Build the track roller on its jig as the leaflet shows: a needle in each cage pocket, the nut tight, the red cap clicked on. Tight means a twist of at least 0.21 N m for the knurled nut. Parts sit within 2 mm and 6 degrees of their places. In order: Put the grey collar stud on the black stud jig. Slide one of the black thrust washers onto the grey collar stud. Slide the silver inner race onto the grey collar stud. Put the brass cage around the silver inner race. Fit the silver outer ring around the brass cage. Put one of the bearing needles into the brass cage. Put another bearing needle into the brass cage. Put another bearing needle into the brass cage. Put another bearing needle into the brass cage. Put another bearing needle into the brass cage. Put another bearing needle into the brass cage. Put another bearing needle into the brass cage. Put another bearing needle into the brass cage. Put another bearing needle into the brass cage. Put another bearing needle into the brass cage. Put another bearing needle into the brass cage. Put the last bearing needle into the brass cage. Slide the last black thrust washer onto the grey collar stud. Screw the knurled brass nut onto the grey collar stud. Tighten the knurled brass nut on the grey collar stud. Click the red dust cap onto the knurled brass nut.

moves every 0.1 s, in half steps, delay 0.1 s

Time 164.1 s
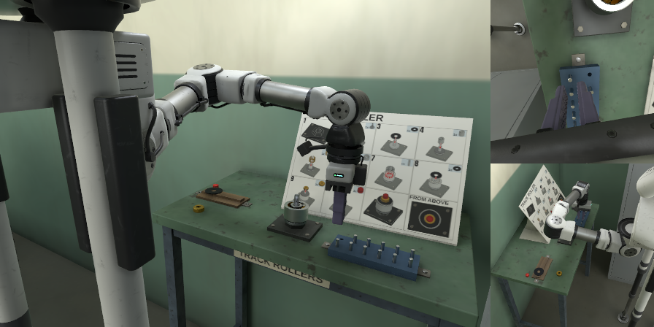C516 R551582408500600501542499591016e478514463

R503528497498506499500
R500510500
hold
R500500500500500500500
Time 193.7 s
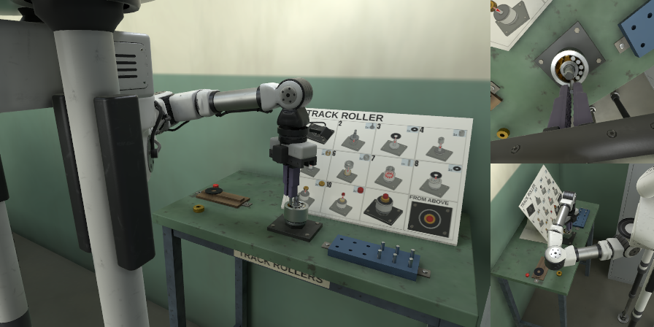C516 R529576433500600500554500416005e447531470

R500512500
R500512500
R500512500
R500512500
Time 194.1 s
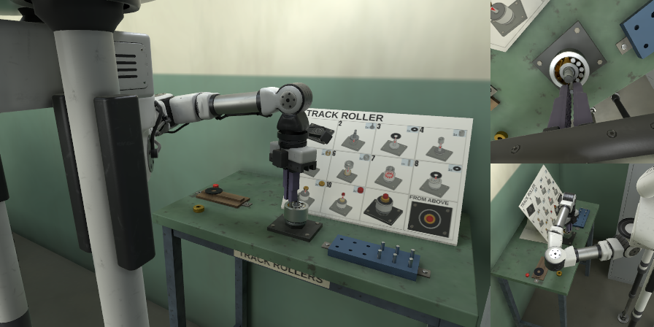C516 R529578433500600500554500416005e447532470

R500512500
R500512500
R500510500
R500510500
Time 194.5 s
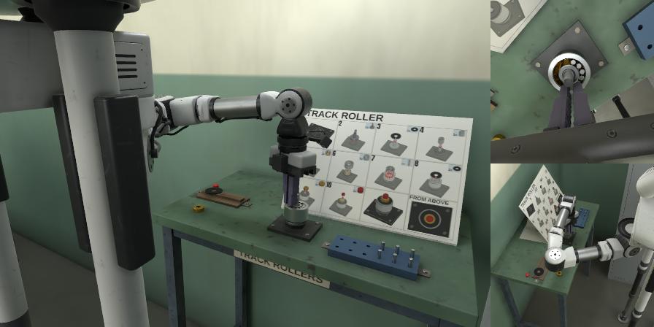C516 R529581433500600500554500416005e446533470

hold
R500502500500500500510
hold
R500500500
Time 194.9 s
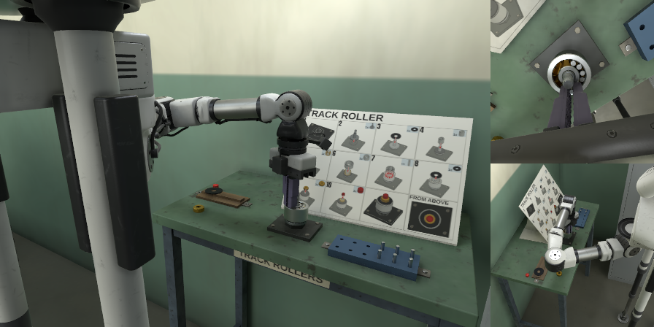C516 R529582433500600500554500416005e446534470

hold
hold
hold
hold
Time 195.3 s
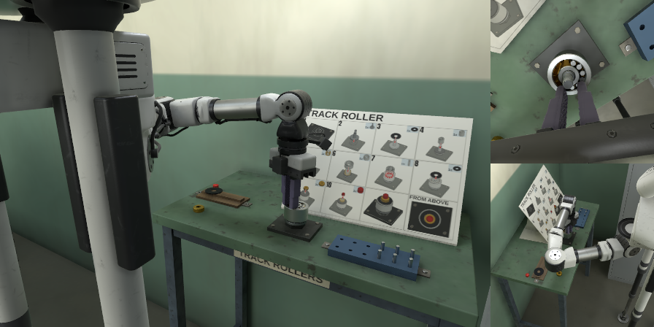C516 R529582433500600500554500416015e446534470

hold
R500476500
R501454498
R508450494
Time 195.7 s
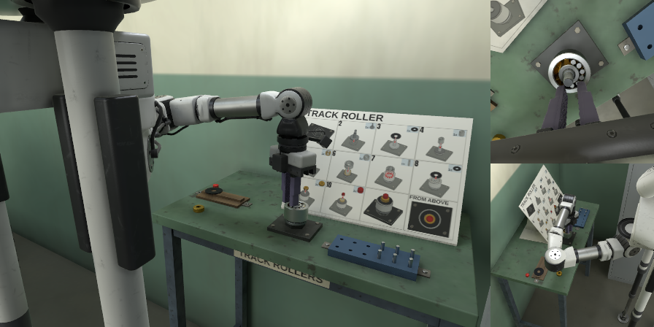C516 R529579433500600500554500416015e446533470

R522462487
R547476472
R570488457
R585498446
